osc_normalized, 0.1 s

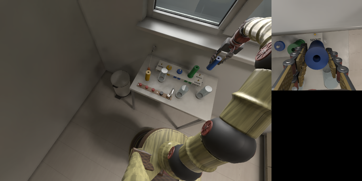R 710 -167 987, 13 -3 -99, -17 -99 1, 40. Base. Camera 38 208 1613, 41 13 -90, 31 -95 0

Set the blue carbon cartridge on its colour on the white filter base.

[0.010, 0.183, -0.003, 0.000, 0.000, 0.000, 0.48, 0.000, 0.000, 0.000]
